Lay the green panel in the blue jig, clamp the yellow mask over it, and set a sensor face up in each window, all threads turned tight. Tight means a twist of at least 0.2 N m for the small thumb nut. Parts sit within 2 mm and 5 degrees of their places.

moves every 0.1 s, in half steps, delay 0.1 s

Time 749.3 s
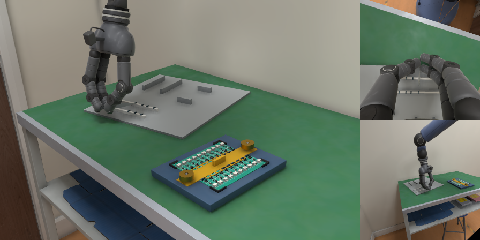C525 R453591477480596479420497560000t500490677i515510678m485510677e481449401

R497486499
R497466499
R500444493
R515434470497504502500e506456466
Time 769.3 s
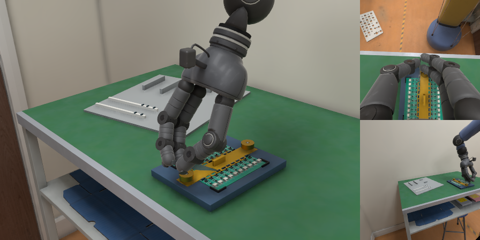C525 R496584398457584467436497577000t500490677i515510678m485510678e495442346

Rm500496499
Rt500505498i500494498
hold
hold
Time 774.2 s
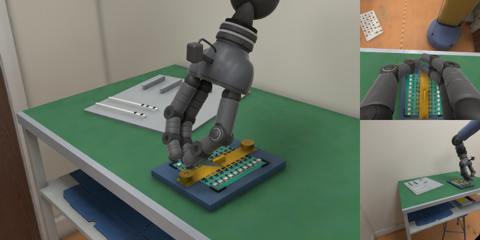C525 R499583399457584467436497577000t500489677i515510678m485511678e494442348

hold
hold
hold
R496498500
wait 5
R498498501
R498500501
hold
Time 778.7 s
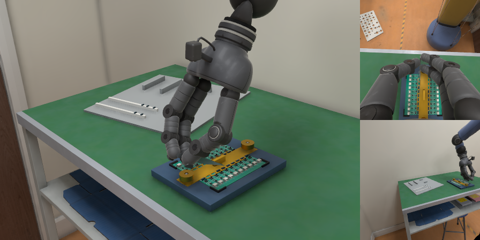C525 R498582400457584467436497577000t500489677i515510678m485511678e494442348

R490478511
R482480520e496492514
R474488527e498496520
R472498528
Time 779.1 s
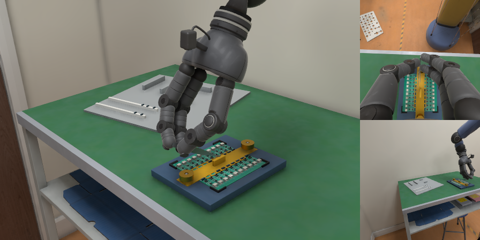C525 R496578403457584467436498577000t500489677i515510678m485511678e494439349

R479514519
R489524509
R497516502
hold
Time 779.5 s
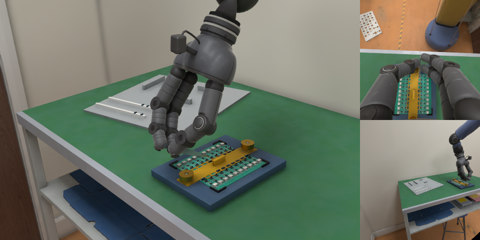C525 R493582406457584467436498577000t500489677i515510678m485511678e494441351

hold
hold
hold
R498498501
hold
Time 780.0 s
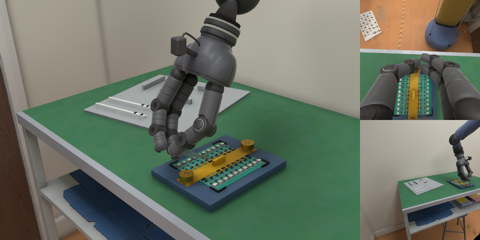C525 R493582406457584467436497577000t500489677i515510678m485511678e494442351

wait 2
R497500499
R498502501
R498502501
R498502501
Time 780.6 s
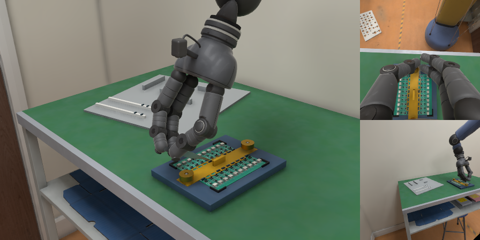C525 R493582406457584467436497577000t500489677i515510678m485511678e494442351

R498502501
R498502501
hold
R496500500
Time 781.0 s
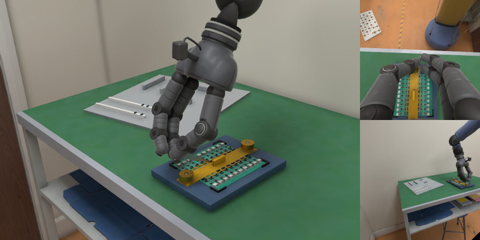C525 R494583406457584467436497577000t500489677i515510678m485511678e494443352

hold
hold
R498496501
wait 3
Rt500507497i500494497m500494497
R497496502t500510495i500491496m500492496
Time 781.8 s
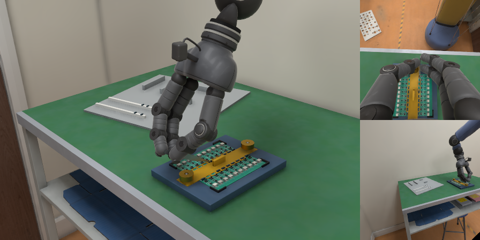C525 R493584406457584467436497577000t500489677i515510679m485511678e495443351

hold
Rt500510496
hold
hold
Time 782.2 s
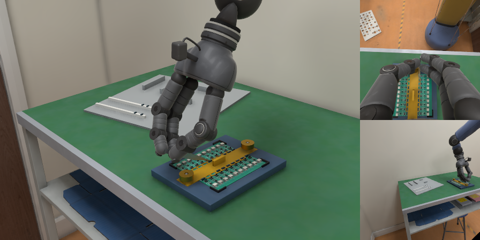C525 R493584406457584467436497577000t500490676i515510678m485510677e495443352

hold
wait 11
Rt500508497i500493497m500494498
Rt500507497m500495498
Rt500506498i500494498m500496499
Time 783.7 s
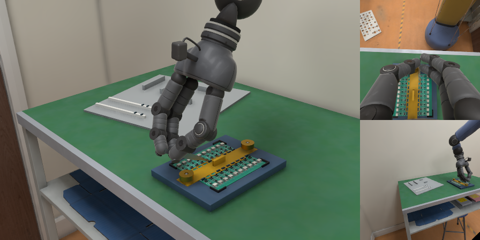C525 R493584406457584467436497577000t500490677i515510678m485510678e495443352

Ri500495498
Rt500505498
hold
Ri500496498m500496498
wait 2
Rt500507497i500493498m500494498
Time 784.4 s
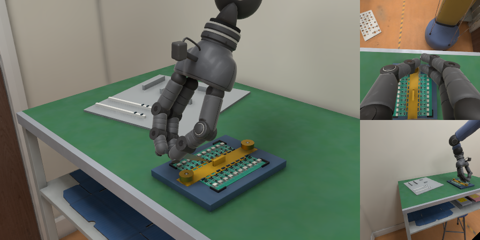C525 R493584406457584467436497577000t500490677i515510678m485511678e494443351

R497498499t500510496i500491497m500492497
hold
Ri500491496
R498498501m500492497
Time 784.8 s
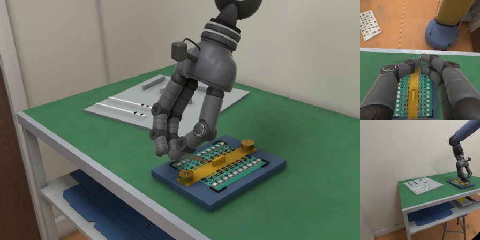C525 R493584406457584467436497577000t500490677i515509678m485511678e495443351

hold
hold
hold
hold
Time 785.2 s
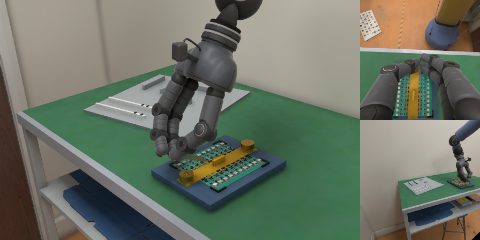C525 R493584406457584467436497577000t500490677i515509678m485510678e495443352

hold
R498498501
hold
hold
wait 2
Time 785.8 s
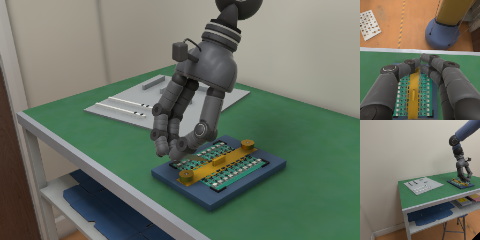C525 R494584406457584467436497577000t500490677i515509678m485510678e495443352

Rt500508497i500493497m500494498
Rt500507497i500494497m500495498
Rt500506497
Ri500495498m500496499
Rt500505498
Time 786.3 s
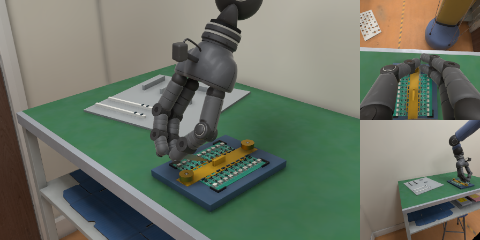C525 R494584406457584467436497577000t500490677i515510678m485511678e495443352

hold
Ri500495498
Rt500505498i500496498m500497498
hold
hold
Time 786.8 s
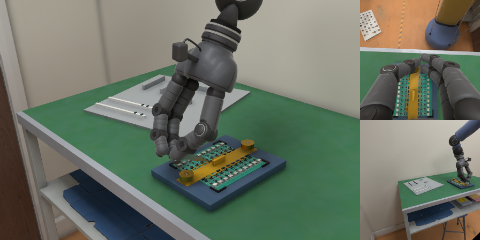C525 R494584406457584467436497577000t500489677i515510678m485511678e495443352

R498494501m500497499
R498492501
R497488502
R496486500m500496499
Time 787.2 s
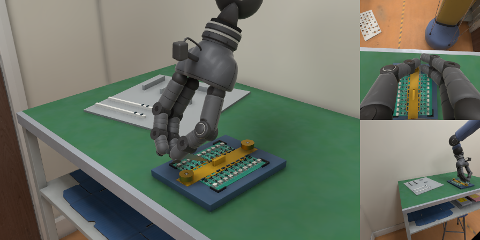C525 R494583406457584467436497577000t500489677i515510678m485511678e494443352

R497484499i500496499
R495482503
R486482520502498499500
R475484540502496496500e495494524
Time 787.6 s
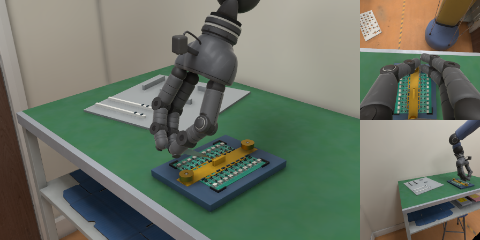C525 R494581406457584467436497577000t500489677i515510678m485511678e494441351

R462488562503494494500e493494536
R455492577505494493500e493502548
R448496586508492493500e493504551
R448498589508492493500e492504553
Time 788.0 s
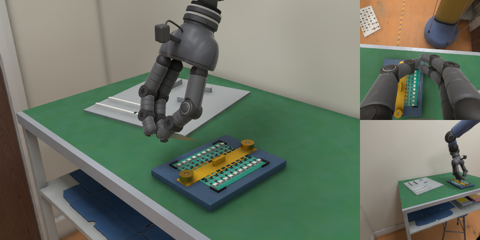C525 R487579418462587468433498574000t500489677i515510678m485511678e493440357

R448498589509492492500e490504554
R448496589509492492500
R448498589509492492500
R448496589508492493500
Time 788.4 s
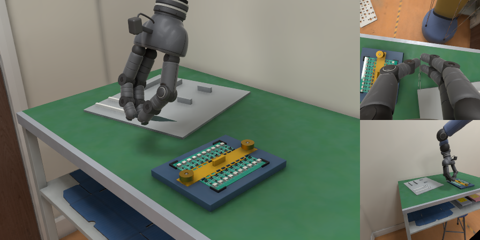C525 R477579436468590471429498570000t500489677i515510678m485511678e491439369

R448498589508492493500
R448496589509492492500e480504565
R448498586509492492500e477502564
R448502586510490494500e476506565
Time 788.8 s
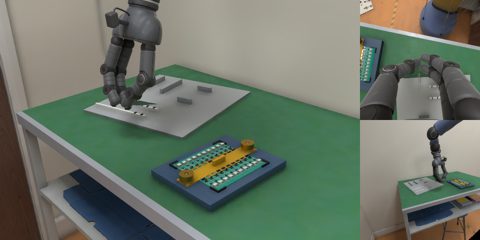C525 R467579455475593474424498565000t500489677i515510678m485511678e487441382

R456520575510492494500
R466538557509494495500
R480546533505496497500
R491540512
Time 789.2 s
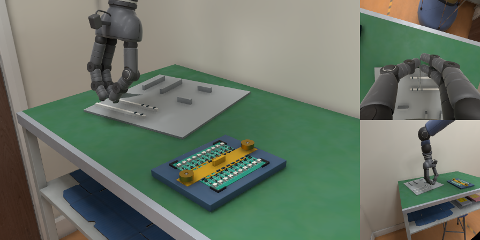C525 R457585471480596478420497560000t500489677i515510678m485511678e483445396

R497524502
hold
hold
hold
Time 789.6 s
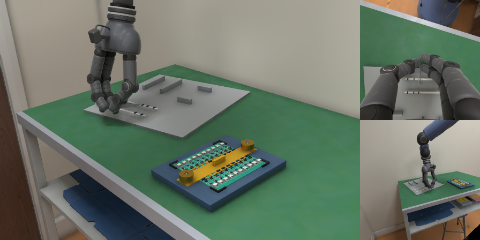C525 R457589472481596478420497560000t500489677i515510678m485511678e483448396

hold
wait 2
R501498502
R505500504
R503502505
